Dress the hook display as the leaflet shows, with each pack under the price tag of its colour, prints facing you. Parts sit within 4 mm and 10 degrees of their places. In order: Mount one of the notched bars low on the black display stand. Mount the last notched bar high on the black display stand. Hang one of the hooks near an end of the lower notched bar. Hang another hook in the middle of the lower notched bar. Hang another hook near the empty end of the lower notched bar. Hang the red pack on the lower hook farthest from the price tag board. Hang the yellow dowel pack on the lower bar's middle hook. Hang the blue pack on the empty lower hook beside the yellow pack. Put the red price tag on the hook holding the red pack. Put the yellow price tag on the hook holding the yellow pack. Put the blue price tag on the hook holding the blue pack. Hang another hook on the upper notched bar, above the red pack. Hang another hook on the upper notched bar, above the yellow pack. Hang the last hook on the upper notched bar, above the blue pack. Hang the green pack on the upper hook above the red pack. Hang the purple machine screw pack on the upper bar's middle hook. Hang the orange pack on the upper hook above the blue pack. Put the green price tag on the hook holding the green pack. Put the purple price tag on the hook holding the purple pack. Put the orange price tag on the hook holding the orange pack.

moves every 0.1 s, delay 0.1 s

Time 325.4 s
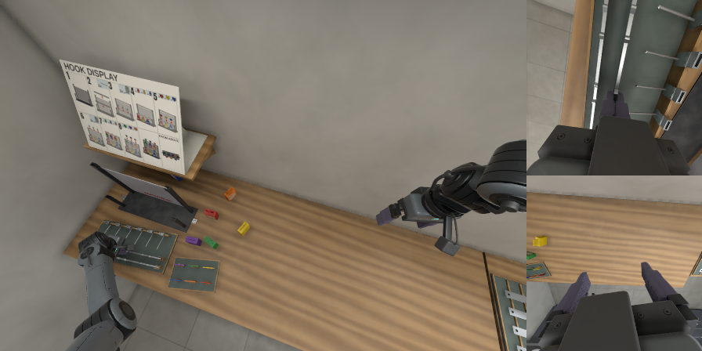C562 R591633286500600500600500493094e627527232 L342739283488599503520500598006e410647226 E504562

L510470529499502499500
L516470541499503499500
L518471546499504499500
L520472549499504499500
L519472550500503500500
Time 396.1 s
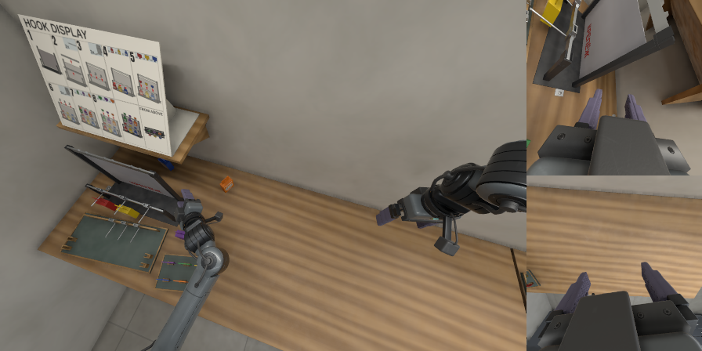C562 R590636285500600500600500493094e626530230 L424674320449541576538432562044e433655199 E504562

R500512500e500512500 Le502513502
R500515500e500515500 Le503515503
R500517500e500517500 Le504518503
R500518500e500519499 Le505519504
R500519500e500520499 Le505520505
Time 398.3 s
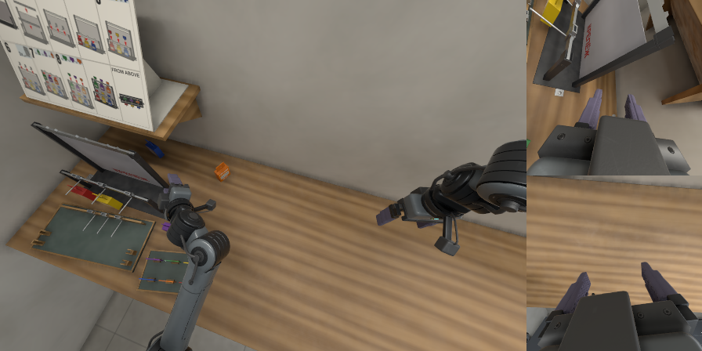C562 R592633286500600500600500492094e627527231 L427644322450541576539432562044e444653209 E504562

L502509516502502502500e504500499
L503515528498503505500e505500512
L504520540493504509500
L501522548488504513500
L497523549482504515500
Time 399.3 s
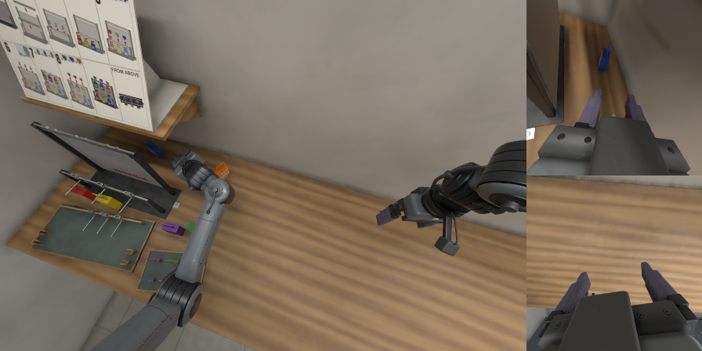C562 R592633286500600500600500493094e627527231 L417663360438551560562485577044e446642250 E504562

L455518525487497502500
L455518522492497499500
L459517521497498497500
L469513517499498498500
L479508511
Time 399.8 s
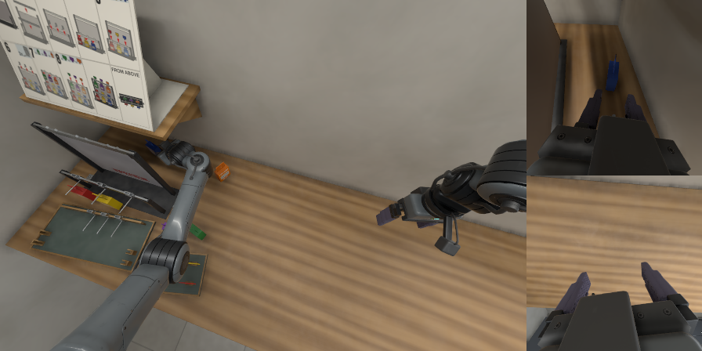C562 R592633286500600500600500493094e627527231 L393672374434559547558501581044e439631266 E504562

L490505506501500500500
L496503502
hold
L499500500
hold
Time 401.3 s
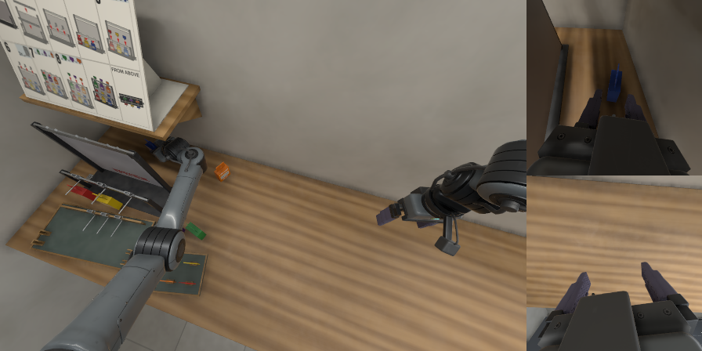C562 R592633286500600500600500493094e627527231 L390672375431557545556502583044e439629269 E504562

R500493500e500492500 Le500491501
R500488500e500488500 L500501500e500486502
R500485500e500486500 Le501483502
R500484500e500484500 Le501481503
R500485500e500484500 L501500500e501481503
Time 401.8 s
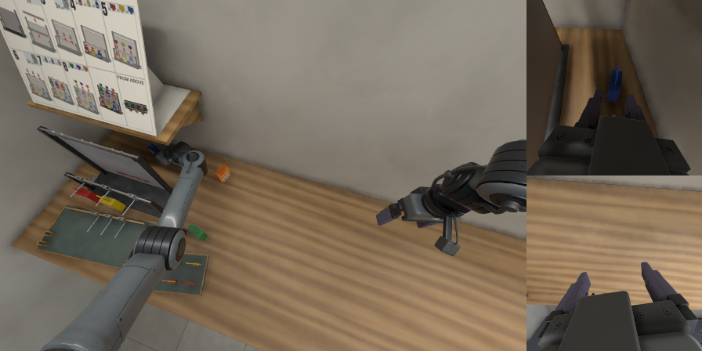C562 R591635288500600500600500493094e628530234 L389681376431557544555502584044e439630271 E504562

R500487500e500487500 Le500484503
R500491500e500491500 L500500500
R500496500e500495500
hold
hold
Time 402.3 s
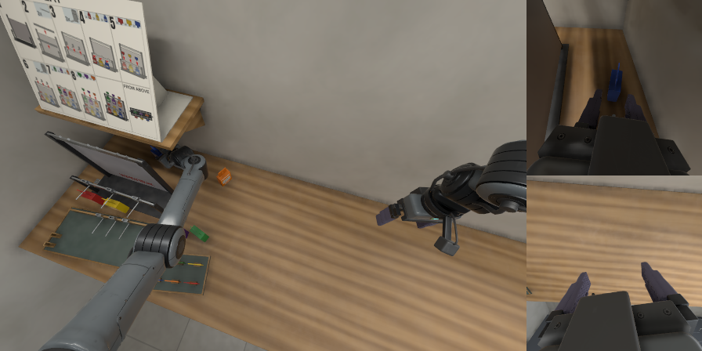C562 R589634283500600500600500493094e625528229 L387684371431557544555502583044e436627267 E504562

L500502502501501499500
L499504502502502498500
L498503501501502499500
L498502501
L500501501500501500500
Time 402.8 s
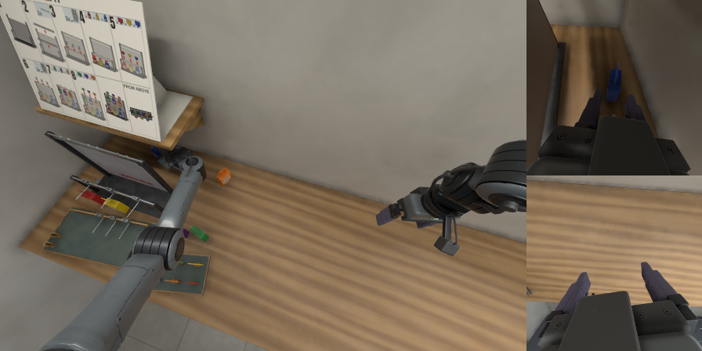C562 R589634283500600500600500493094e625528229 L387685372433557547557500582044e436628266 E504562

hold
hold
hold
hold
hold
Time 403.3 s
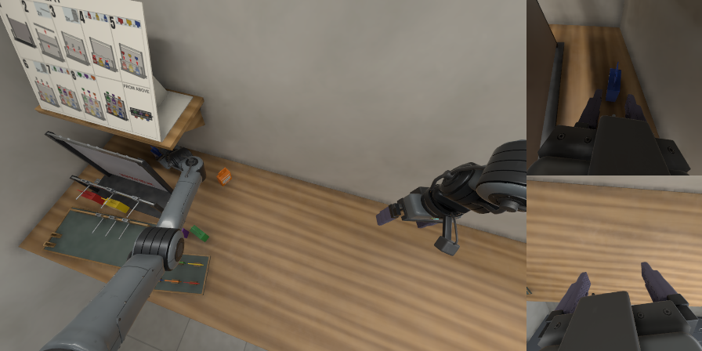C562 R589634283500600500600500493094e625528229 L387685372433557547558500582044e435629266 E504562

R500505500e500505499 L500505500e500505500
R500511500e500512499 L500512500e500512500
R500514499e500515499 L500515500e500516500
R500511500e500512499 L500511500e500512500
hold
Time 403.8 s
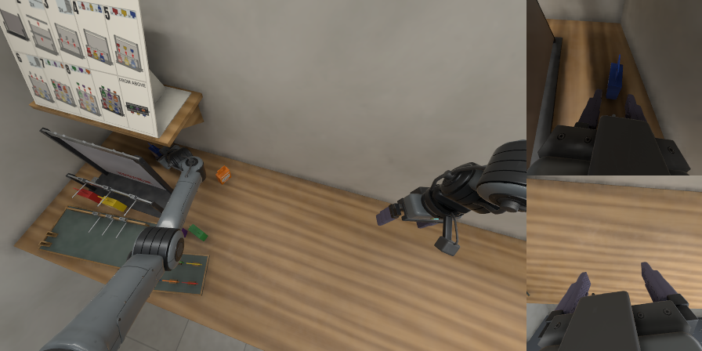C562 R591638288500600500600500493094e628533234 L389690376433557547557500582044e438634271 E504562

hold
R500500500
hold
hold
L492501503500499499500
L485501507499498498500
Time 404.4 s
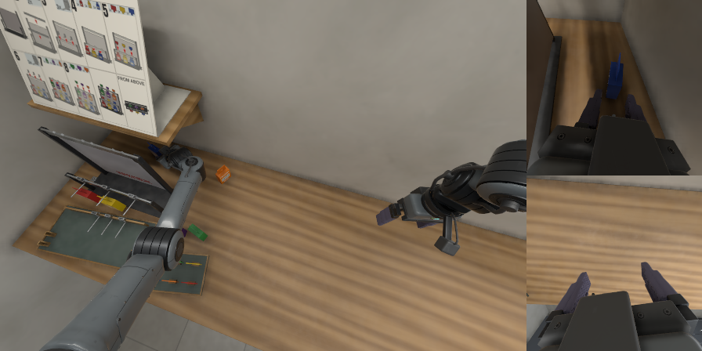C562 R591637288500600500600500493094e628531234 L388689377433558546557500582044e437631271 E504562

L481500510
L484499510
L491501506
hold
L500500500
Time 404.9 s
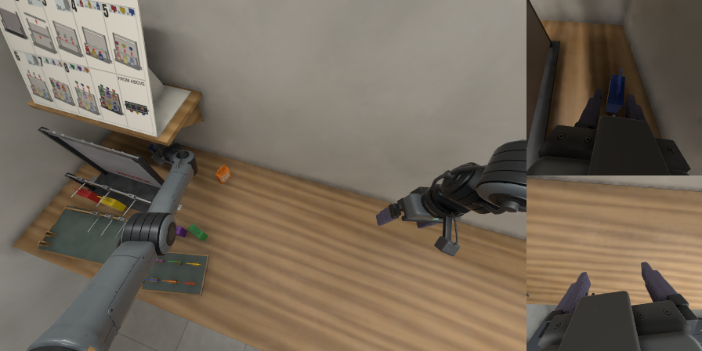C562 R591637288500600500600500493094e628531234 L381689381433559545556500583044e434623278 E504562

L500500500500500500497
L500500500
hold
hold
L501500499500500500497
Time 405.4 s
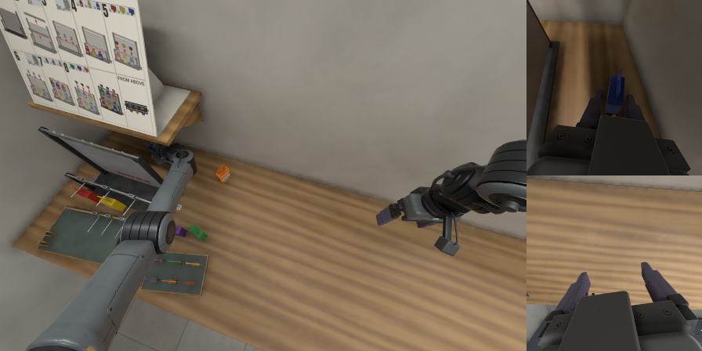C562 R591637288500600500600500493094e628531234 L381689381433559545556500583041e434623278 E504562

hold
L500501500500500500497
hold
L499499500500500500497
L500500500
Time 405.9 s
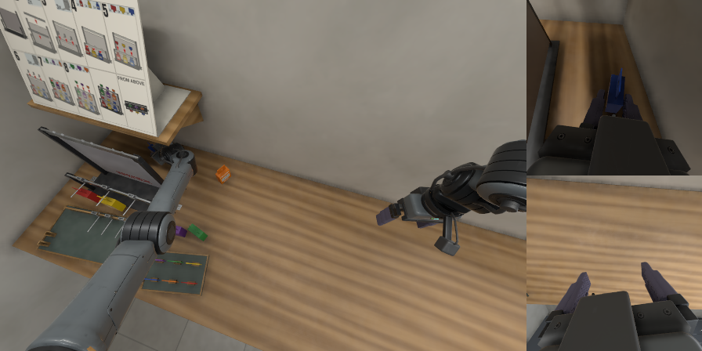C562 R591637288500600500600500493094e628531234 L381689381433559545556500583032e434624278 E504562

L500501500500500500497
hold
L500499500500500500497
hold
L500500500500500500497
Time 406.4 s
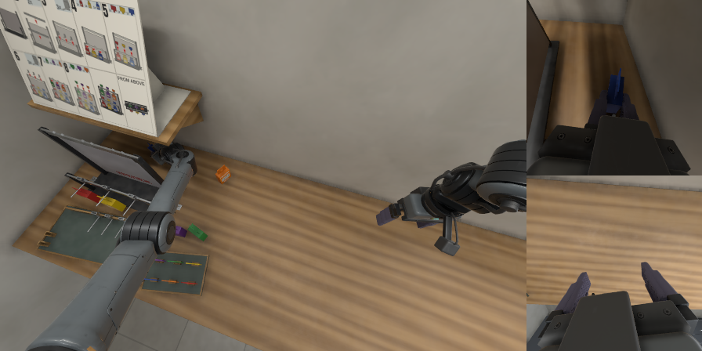C562 R591637288500600500600500493094e628531234 L381689381433559545556500583026e434624278 E504562

hold
hold
hold
L500493500
L502486499
L515482494
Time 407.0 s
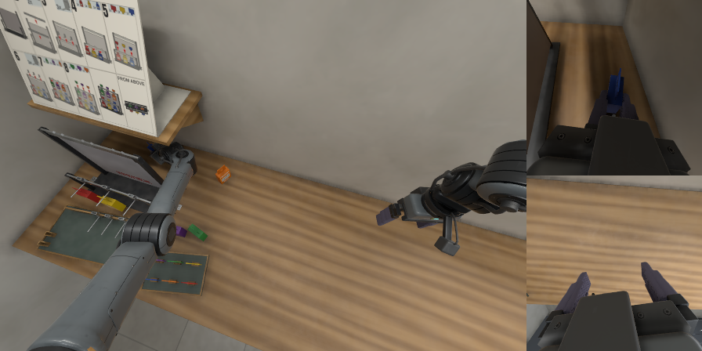C562 R591637288500600500600500493094e628531234 L382686381433559545556500583025e434626276 E504562

L530481488499501501500
L542484480499504500500
L548488475499507499500
L549493471499511498500
L548496470500514497500
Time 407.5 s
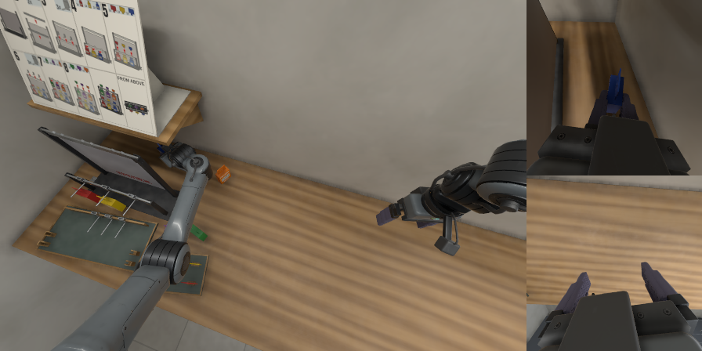C562 R591637288500600500600500493094e627531234 L406678368441562553567500575025e442642259 E504562

L547499468500516496500e502529450
L546501466500518496500
L544503464501519497500
L543504463503518497500
L542505461503515498500
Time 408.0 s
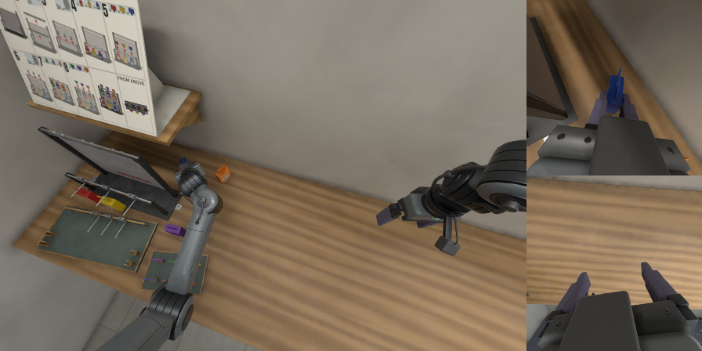C562 R591637288500600500600500493094e628531234 L428679350464564568586494551025e443655229 E504562

L540505460503513499500
L539505460503511500500
L537506460502510502500
L536508461502510504500
L532509465501510506500e492497466
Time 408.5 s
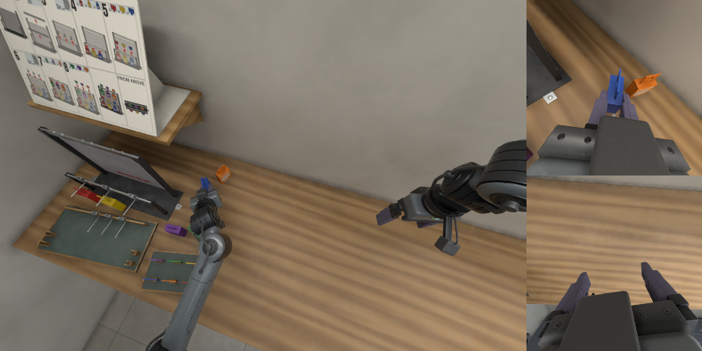C562 R591637288500600500600500493094e628531234 L449682328478560577595494532025e443657203 E504562

L522509475500507505500
L512508486500504504500
L506505494500502502500
L502503497
hold
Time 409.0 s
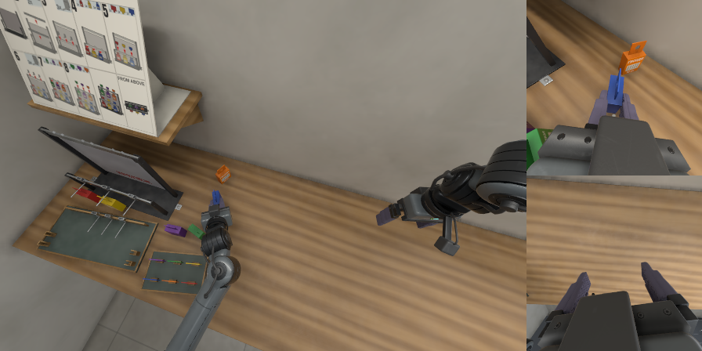C562 R591637288500600500600500493094e628531234 L456686320480559579597500524025e441656196 E504562

hold
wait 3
L500501500
L501503500500501500500
L501505500
L500505500
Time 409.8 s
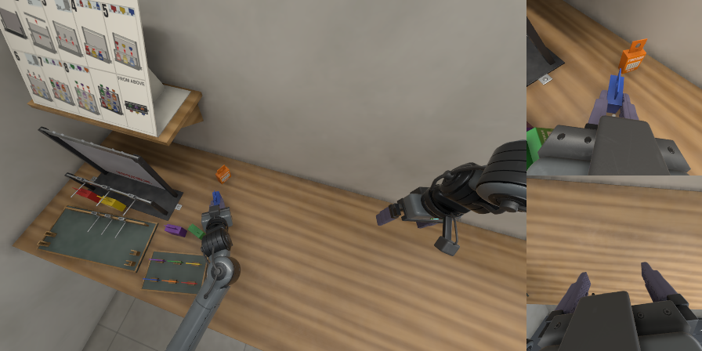C562 R591637288500600500600500493094e628531234 L457687320481559579597500524025e440656196 E504562

L500505500
L500504500
hold
hold
L500500500500500500519
hold
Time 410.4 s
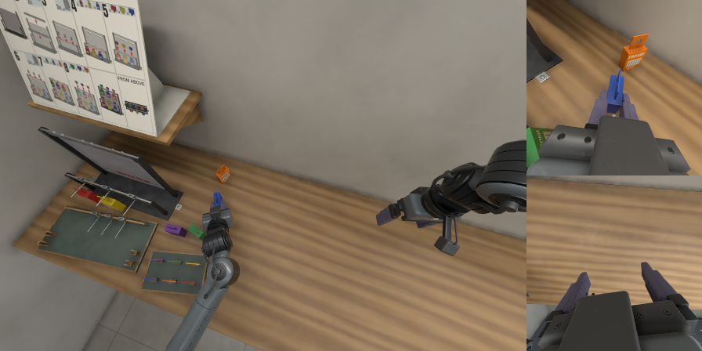C562 R591637288500600500600500493094e628531234 L457689320481559579597500524025e440656196 E504562

hold
hold
hold
hold
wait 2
L501495494
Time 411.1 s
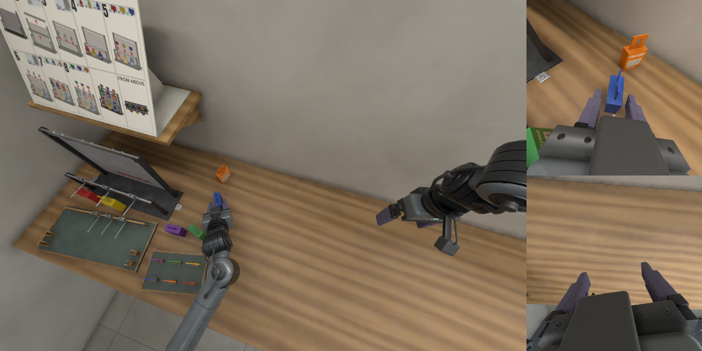C562 R591637288500600500600500493094e628531234 L456689320481559579597500524044e440656196 E504562

L503490487
L504488483
L504489484
L502491489
L502495494
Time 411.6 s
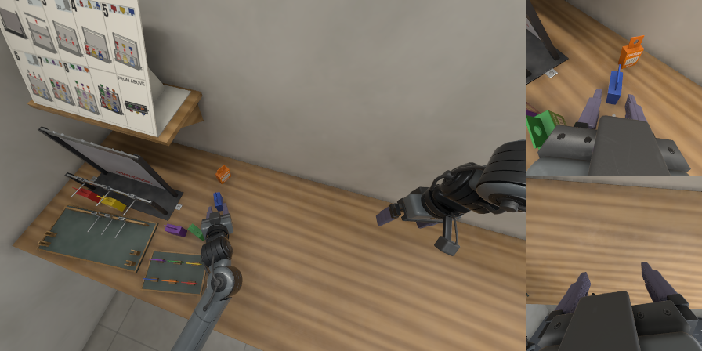C562 R591637288500600500600500493094e628531234 L458683313481559579597500523044e441655190 E504562

hold
L500499499
hold
hold
hold
hold
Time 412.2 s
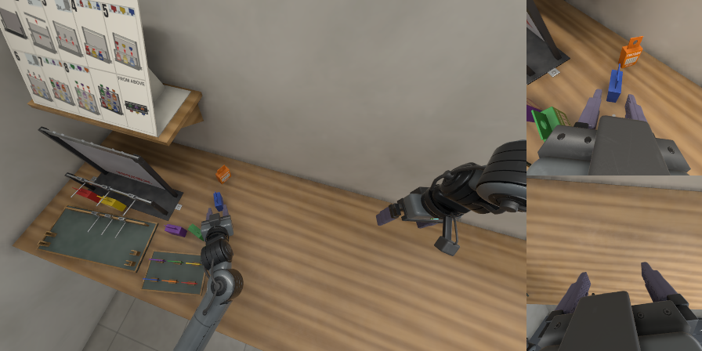C562 R591637288500600500600500493094e628531234 L458683312481559579597500524044e441654189 E504562

R500499500
R500496500e500496500 L500501500e498497500
R500493500e500493500 Le497493500
R500491500e500491500 Le497491500
R500490500e500489500 Le497489499
R500487500e500486500 Le496486499
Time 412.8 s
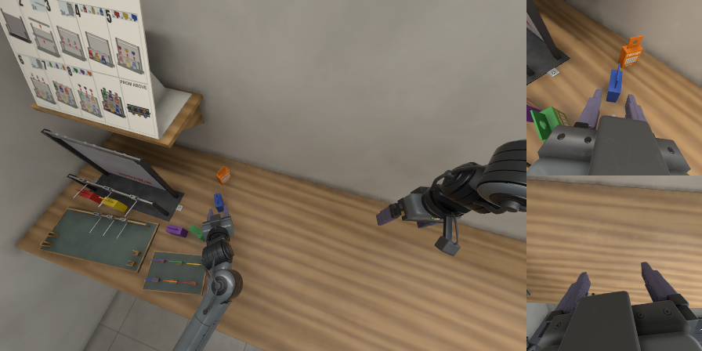C561 R591631286500600500600500493094e627526232 L458682310481559579597500523044e440650187 E504562

R500485500e500484500 Le496484500
R500483500e500483500 Le497483500
R500482500e500482500 Le497481500
R500480500e500480500 Le497480501
R500480500e500479500 Le498480501
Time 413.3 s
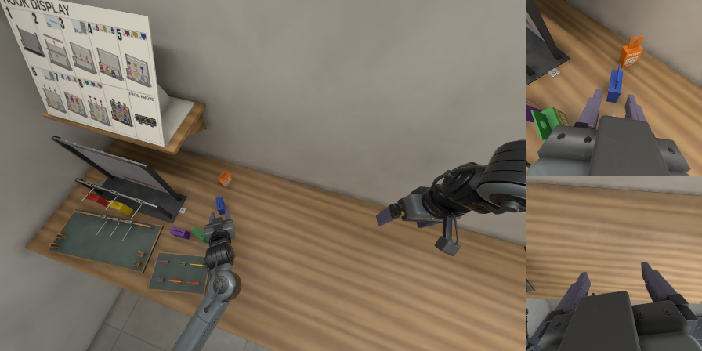C562 R592629287500600500600500494094e628523232 L459688310481559579597500524044e439646187 E504562

R500479500e500480500 Le499480502
R500478500e500479500 Le499480502
R500478500e500479500 Le499480503
R500479500e500479500 Le499480503
R500480500e500479500 Le500480504
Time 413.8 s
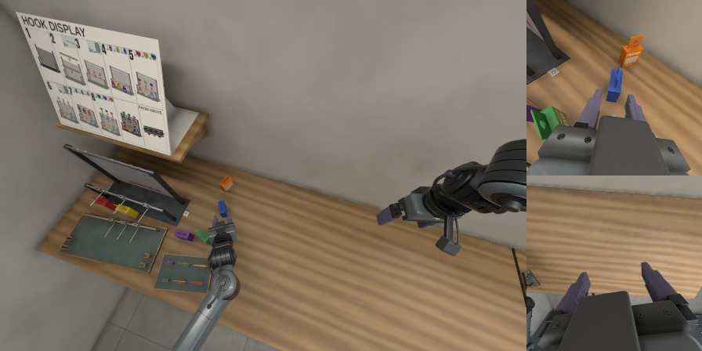C562 R591629285500600500600500494094e628524231 L458701308480559579597500524044e439648187 E504562

R500481500e500480501 Le501480504
R500482500e500481501 Le501480504
R500483500e500482501 Le501483504
R500485500e500485500 Le501485504
R500487500e500487500 L501499500e501488504
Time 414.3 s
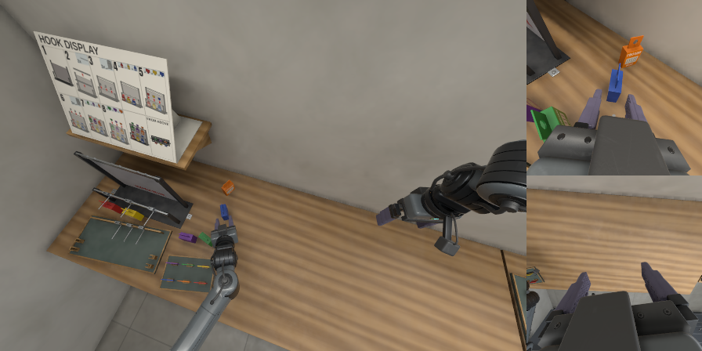C561 R591629287500600500600500493094e628524233 L458711310481559579597500524044e439648192 E504562

R500489500e500489500 Le501490503
R500492500e500492500
R500494500e500494500
hold
L500499500
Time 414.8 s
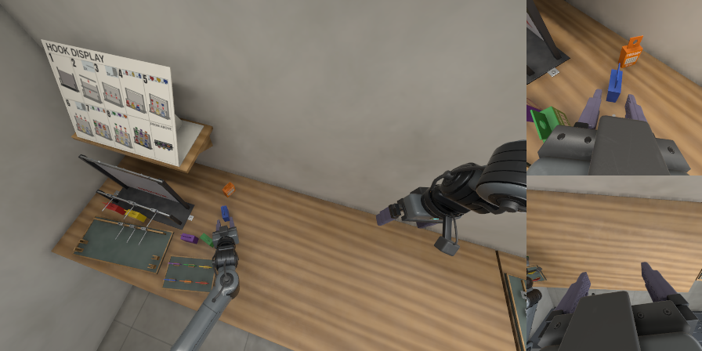C561 R591630290500600500600500493094e627524235 L458715314481559579597500524044e439648196 E504562

hold
R500499500
hold
hold
L502491504494504503528
L504482509487508505500
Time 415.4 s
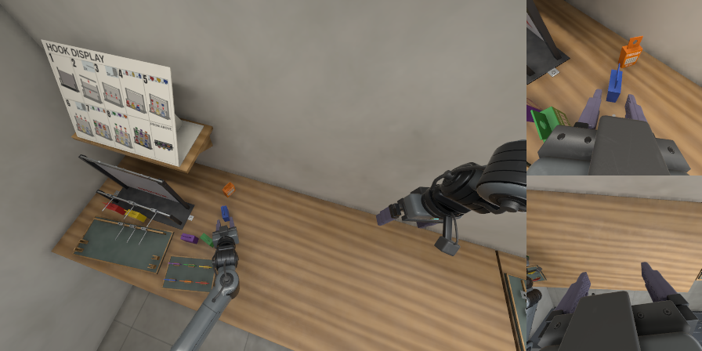C561 R591630290500600500600500493094e627524235 L458713314482561577598502521044e438648196 E504562

L502474515479511501500
L498472516472514496500
L493476514469518495500
L490483509470521497500
L491492505476526502500
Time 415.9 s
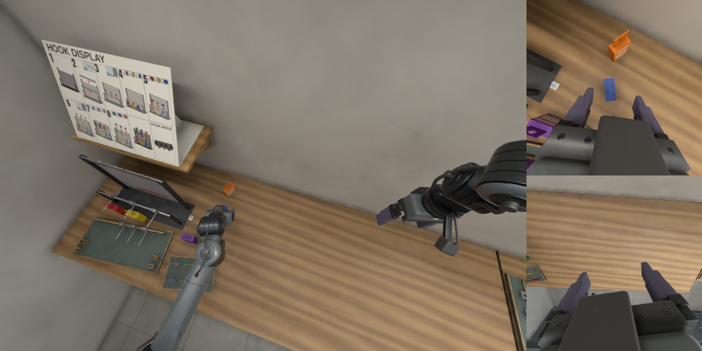C561 R591630290500600500600500493094e627524235 L457701321502591541599502490072e438650210 E504562

L493500503482531506500
L495505502487535509500
L497506503491536510500
L499508503493536510500
L501509503493536509500
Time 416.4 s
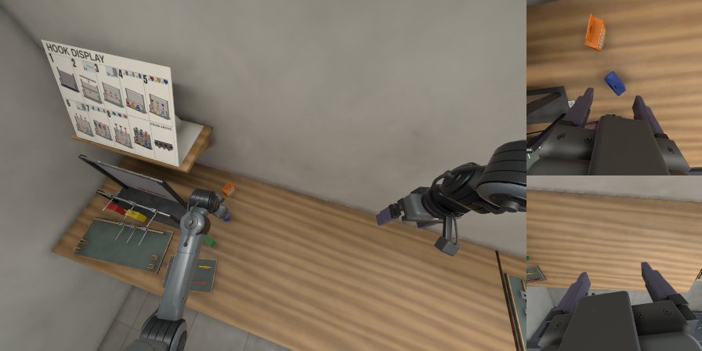C561 R591630290500600500600500493094e627524235 L455703323504599516571508431072e439649225 E504562

L501509503492536508500
L502508504492533506500
L502507504493524502500
L501505503494515500500
L501502501497508500500
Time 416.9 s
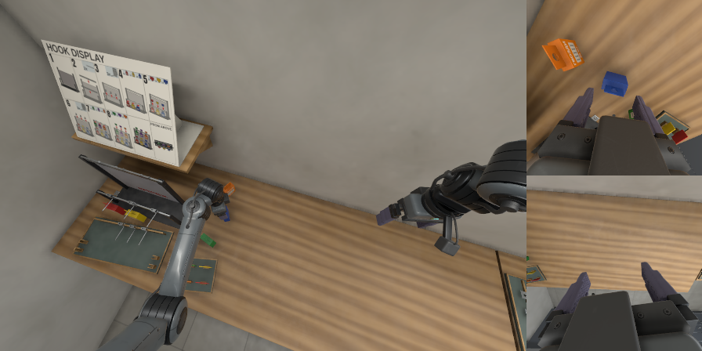C561 R591630290500600500600500493094e627524235 L455707325500600501526501404072e439646236 E504562

L501501500499503500500
L500501499
hold
L500499501500500500500
hold
L500500500
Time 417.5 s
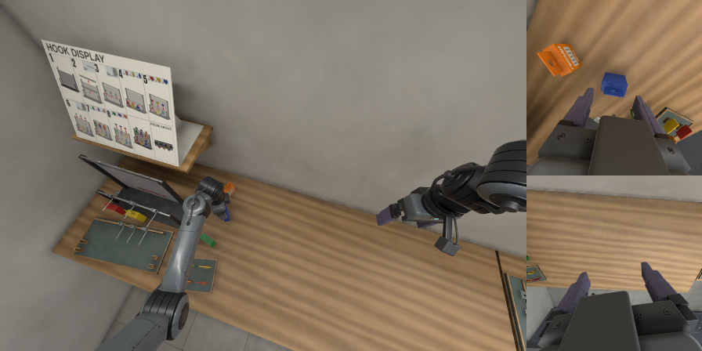C561 R591630290500600500600500493094e627524235 L455707325500600500523500403072e439646237 E504562

hold
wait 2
L500509500500501500500
L499518500500502500500
L499523500
L500525500
